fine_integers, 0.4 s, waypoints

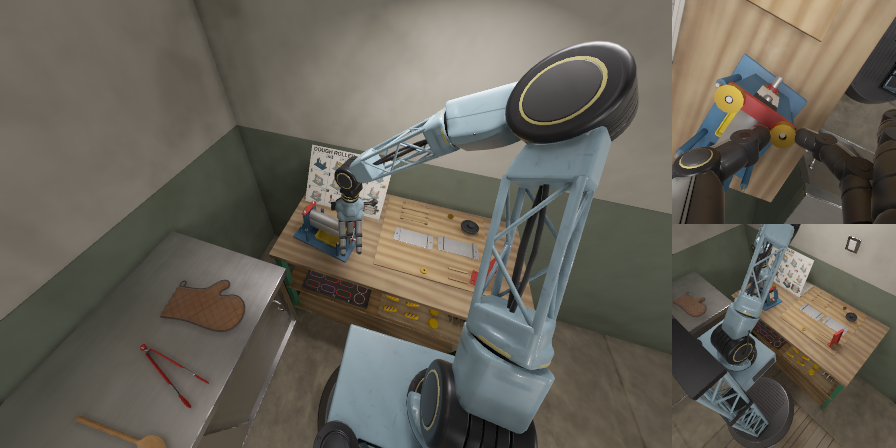R 550 350 1055, 1 0 -100, -93 -37 0, 25, tips 0 -27 176, 30 109 170, 0 21 178, -30 114 166. Base. Head 17 52. Camera 13 248 1774, 59 17 -79, 29 -96 1
54983,35009,105482,25997,-17635,124,2471,0,-2669,17584,3035,10896,16964,0,2132,17758,-3034,11381,16562,0,0,0,2891,9013

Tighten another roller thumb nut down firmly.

54995,34995,105523,17119,-26291,125,967,0,-1800,17309,3034,10879,17006,0,927,17319,-3034,10077,17400,-38,8,3,2874,9012
